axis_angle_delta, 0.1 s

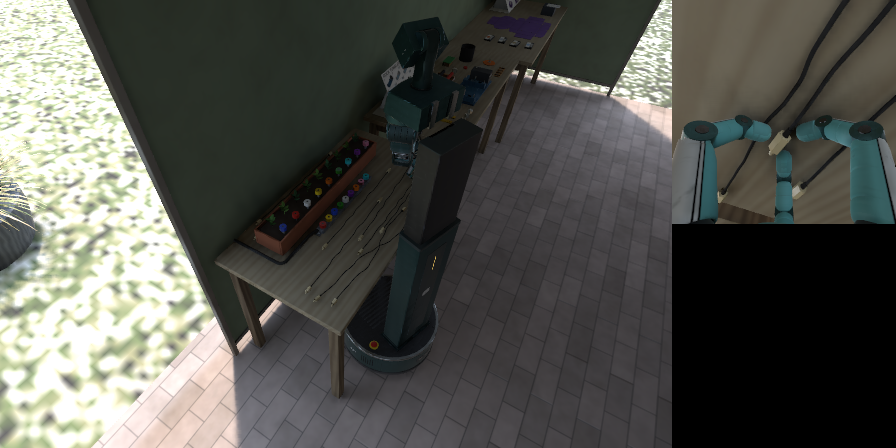R 287 -422 820, 3 -10 -99, 94 33 0, 32, tips 0 -25 136, 21 12 136, -21 12 137. Base. Camera -680 911 2154, 53 -43 -73, -63 -77 -1

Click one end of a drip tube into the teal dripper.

position: 0.0 0.0 0.0; rotation: 0.83 -0.52 0.22 0.1; gripper: 3.3; thumb: 0.0 -0.1 0.1; index: 0.1 0.1 0.0; middle: 0.0 0.1 0.0
base: 0.0 0.0 0.0
